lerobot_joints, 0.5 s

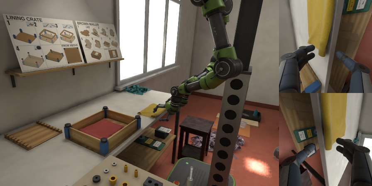R joints -60 -18 84 -10 -62 64, 316 -28 14, 76 1 -64, 64 0 76, 56, tips 0 -37 146, 12 36 147, -12 36 146. L joints -22 -32 95 -5 -53 24, 316 179 25, 77 1 -64, -64 0 -77, 56, tips 0 37 145, 12 -36 146, -12 -36 147. Torso joints 789. Base. Camera -158 1223 553, 49 -81 -31, -85 -52 2
{"right_j1.pos": -59.8, "right_j2.pos": -17.7, "right_j3.pos": 84.2, "right_j4.pos": -9.5, "right_j5.pos": -61.6, "right_j6.pos": 63.8, "right_grip.pos": 44, "right_thumb_x.pos": 0.0, "right_thumb_y.pos": -37.0, "right_thumb_z.pos": 145.7, "right_index_x.pos": 11.5, "right_index_y.pos": 35.8, "right_index_z.pos": 146.7, "right_middle_x.pos": -11.5, "right_middle_y.pos": 35.9, "right_middle_z.pos": 146.2, "left_j1.pos": -21.5, "left_j2.pos": -32.3, "left_j3.pos": 94.8, "left_j4.pos": -5.0, "left_j5.pos": -53.1, "left_j6.pos": 24.4, "left_grip.pos": 44, "left_thumb_x.pos": 0.0, "left_thumb_y.pos": 37.2, "left_thumb_z.pos": 145.4, "left_index_x.pos": 11.5, "left_index_y.pos": -35.8, "left_index_z.pos": 146.5, "left_middle_x.pos": -11.5, "left_middle_y.pos": -35.7, "left_middle_z.pos": 146.7, "t1.pos": 789.1, "forward.pos": 0.0, "left.pos": 0.0, "turn_left.pos": 0.0}

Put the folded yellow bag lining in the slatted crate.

{"right_j1.pos": -59.8, "right_j2.pos": -17.7, "right_j3.pos": 84.2, "right_j4.pos": -9.6, "right_j5.pos": -61.6, "right_j6.pos": 63.8, "right_grip.pos": 44, "right_thumb_x.pos": 0.0, "right_thumb_y.pos": -36.7, "right_thumb_z.pos": 145.7, "right_index_x.pos": 11.5, "right_index_y.pos": 36.5, "right_index_z.pos": 146.7, "right_middle_x.pos": -11.5, "right_middle_y.pos": 36.5, "right_middle_z.pos": 146.3, "left_j1.pos": -21.9, "left_j2.pos": -31.4, "left_j3.pos": 92.2, "left_j4.pos": -5.1, "left_j5.pos": -51.7, "left_j6.pos": 25.0, "left_grip.pos": 45, "left_thumb_x.pos": 0.0, "left_thumb_y.pos": 37.5, "left_thumb_z.pos": 145.4, "left_index_x.pos": 11.5, "left_index_y.pos": -35.9, "left_index_z.pos": 146.4, "left_middle_x.pos": -11.5, "left_middle_y.pos": -35.8, "left_middle_z.pos": 146.7, "t1.pos": 789.1, "forward.pos": 0.0, "left.pos": 0.0, "turn_left.pos": 0.0}
